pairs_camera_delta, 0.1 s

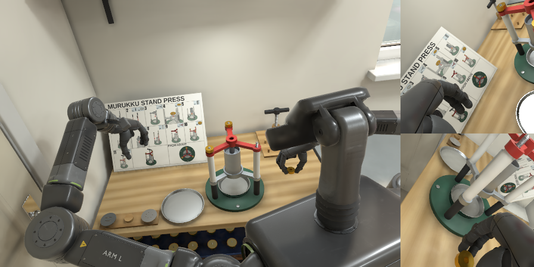R 321 127 964, 11 81 57, -97 -3 23, 20, tips 15 30 124, 24 65 125, 6 66 125, -10 42 56, -22 42 51. L -206 48 881, 11 81 58, -47 55 -69, 59, tips 15 -10 124, 24 -84 125, 7 -84 125, -10 -41 66, -21 -39 60. Base. Camera 794, -11 -81 -58

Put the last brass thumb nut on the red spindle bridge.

R: position x=-29 y=-42 z=-27 rotation rx=-0.2 ry=-0.8 rz=-0.6 grip=-15 thumb thumb_x=+1 thumb_y=+15 thumb_z=-4 index index_x=-1 index_y=-8 index_z=-2 middle middle_x=+1 middle_y=-9 middle_z=-3 ring ring_x=+0 ring_y=+2 ring_z=-1 little little_x=+0 little_y=+0 little_z=+0 | L: position x=+0 y=+0 z=+0 rotation rx=+0.1 ry=+0.0 rz=+0.0 grip=-1 thumb thumb_x=+0 thumb_y=+0 thumb_z=+0 index index_x=+0 index_y=+0 index_z=+0 middle middle_x=+0 middle_y=+0 middle_z=+0 ring ring_x=+0 ring_y=+0 ring_z=+0 little little_x=+0 little_y=+0 little_z=+0 | base forward=+0 left=+0 turn_left=+0.0
